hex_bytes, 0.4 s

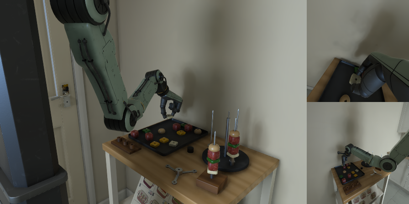R 78 488 1256, -8 99 14, 86 0 51, 18, tips 19 29 149, 20 78 150, 8 54 76, -13 51 68. Base. Camera 584, 0 32 95, 100 1 0

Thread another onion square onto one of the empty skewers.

4668134F37787F6B03FA780C80E80080C7F5801800800800800800800800800800
